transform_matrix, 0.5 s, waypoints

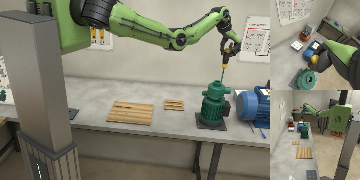R 694 -450 385, 6 14 -99, 59 -80 -8, 26, tips 15 26 124, 24 68 125, 6 66 125, -10 43 55. Base. Camera -530 -760 767, 72 52 -46, 60 -80 2
matrix: 0.805 0.590 0.064 0.694 0.578 -0.804 0.143 -0.450 0.136 -0.078 -0.988 0.385; gripper: 0.026; thumb: 0.015 0.026 0.124; index: 0.024 0.068 0.125; middle: 0.006 0.066 0.125; ring: -0.010 0.043 0.055
base: 0.000 0.000 0.000

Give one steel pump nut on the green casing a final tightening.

matrix: 0.844 0.202 0.498 0.693 0.136 -0.977 0.166 -0.449 0.520 -0.073 -0.851 0.383; gripper: 0.011; thumb: 0.017 0.045 0.119; index: 0.023 0.059 0.122; middle: 0.006 0.057 0.122
